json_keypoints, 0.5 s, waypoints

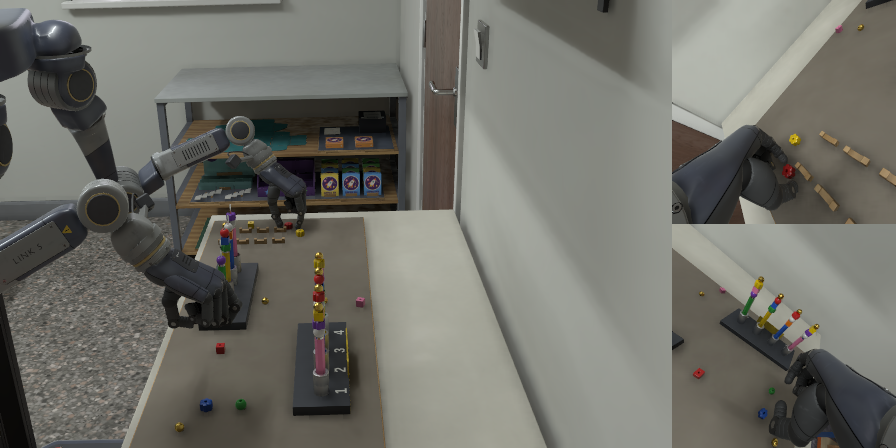R 423 -318 890, 0 0 -100, 100 1 0, 14, tips 17 26 106, 17 68 108, 7 44 74, -10 40 66, -21 39 59. L 506 331 784, 0 0 -100, -95 32 0, 16, tips 15 -25 125, 15 -69 126, 7 -44 74, -10 -40 66, -21 -39 60. Base. Camera 631 -1270 1462, -1 92 -39, 100 0 -3
{"right": {"points": [423.4, -318.1, 1010.4, 406.1, -317.9, 890.4, 440.4, -317.6, 890.4], "thumb": [17.5, 26.4, 106.4], "index": [17.2, 68.0, 108.0], "middle": [6.5, 43.6, 73.8], "ring": [-9.9, 40.1, 65.8], "little": [-21.4, 38.8, 59.2]}, "left": {"points": [505.8, 331.0, 904.4, 488.5, 336.7, 784.4, 522.8, 325.0, 784.4], "thumb": [14.7, -25.2, 124.6], "index": [14.6, -69.4, 125.9], "middle": [6.7, -43.5, 73.8], "ring": [-9.6, -40.4, 66.0], "little": [-21.0, -39.0, 59.6]}, "base": [0.0, 0.0, 0.000]}

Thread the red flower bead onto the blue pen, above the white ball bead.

{"right": {"points": [423.5, -317.9, 1010.4, 406.2, -317.7, 890.4, 440.5, -317.4, 890.4], "thumb": [17.5, 26.5, 106.4], "middle": [6.5, 43.7, 73.4], "ring": [-9.9, 40.0, 65.8], "little": [-21.1, 38.8, 59.2]}, "left": {"points": [505.8, 331.3, 903.9, 496.0, 334.4, 783.9, 515.0, 328.0, 783.9], "thumb": [15.4, -35.4, 124.6], "index": [16.3, -55.6, 125.3], "middle": [6.6, -42.9, 73.3], "ring": [-9.6, -40.2, 65.6], "little": [-21.0, -39.1, 60.0]}, "base": [-0.2, 0.2, 0.000]}
